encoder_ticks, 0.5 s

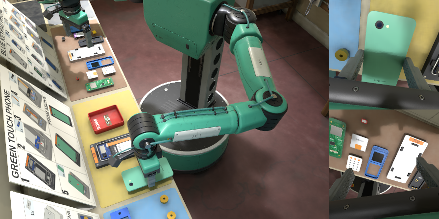R joints 83 53 -56 125 -76 115 -106, 437 -245 946, 0 0 -100, 0 -100 0, 110. L joints 88 43 -79 79 87 -99 6, 687 307 849, -1 0 -100, -50 -87 0, 69. Torso joints 453. Base. Camera 1032 636 1680, -52 -40 -75, -61 79 1
2990,2650,1413,3474,1178,3361,844,110,3045,2533,1149,2950,3033,921,2121,69,453,0,0,2048

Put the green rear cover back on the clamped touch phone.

2990,2650,1413,3474,1178,3361,844,110,3047,2491,1160,2990,3038,905,2203,63,454,0,0,2048
